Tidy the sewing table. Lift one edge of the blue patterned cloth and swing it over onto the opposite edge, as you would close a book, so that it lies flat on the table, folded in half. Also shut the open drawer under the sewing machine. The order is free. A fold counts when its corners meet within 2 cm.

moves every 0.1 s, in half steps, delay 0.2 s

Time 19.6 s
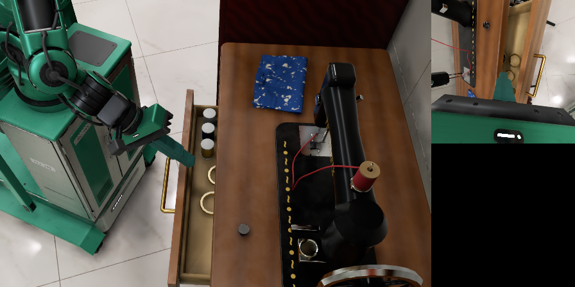C556 R492707377565576494425565506000e424570429

R440524420499496504500
R446536425501496504500
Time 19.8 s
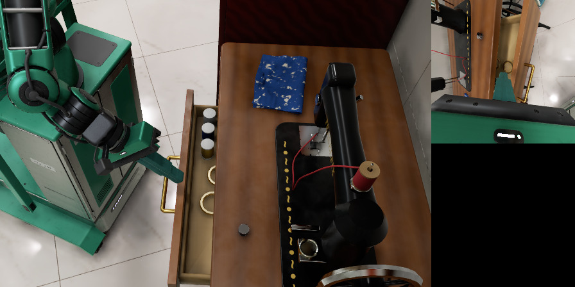C556 R488709370564577495423564505000e425571426

R461562447e568566402
R476584470
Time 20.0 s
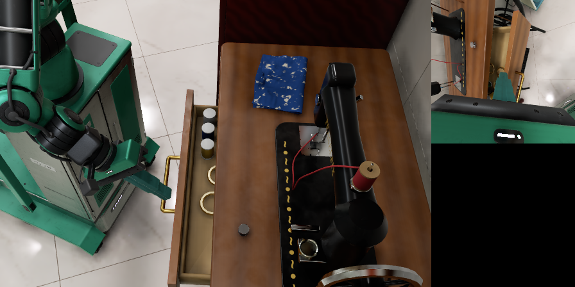C556 R480713359562578497422562504000e430576414

R494590487
R507578496
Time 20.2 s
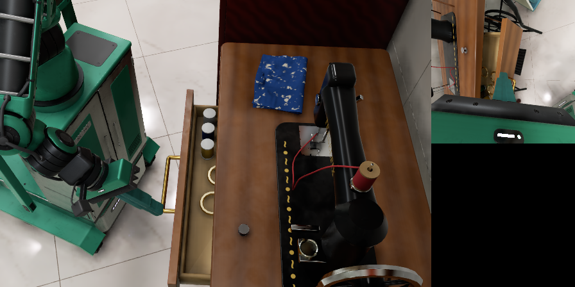C556 R478722356562579497422562504000e436583403

R517546501
R521516500
